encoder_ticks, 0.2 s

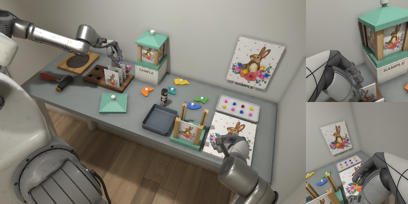R joints 6 39 20 112 -117 70 -139, 571 -327 210, 26 70 -67, 94 -34 0, 30, tips 15 27 134, 25 74 135, 6 74 135, -11 74 131. L joints 52 78 -73 108 40 -39 96, 687 374 141, 13 -35 -93, -94 -35 0, 14, tips 16 -36 134, 26 -66 136, 7 -66 135, -11 -43 71. Torso joints 796. Base. Camera 38 -484 892, 52 48 -71, 69 -72 3
2118,2492,2271,3317,722,2848,466,30,15,27,134,25,74,135,6,74,135,-11,74,131,2639,2935,1218,3275,2503,1606,3145,14,16,-36,134,26,-66,136,7,-66,135,-11,-43,71,796,0,0,2048

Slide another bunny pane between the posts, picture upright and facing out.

2118,2492,2271,3317,722,2848,466,30,14,27,134,25,73,135,6,74,135,-11,74,131,2617,2917,1222,3257,2476,1615,3155,14,16,-36,134,26,-66,136,7,-66,135,-11,-44,70,796,0,0,2048
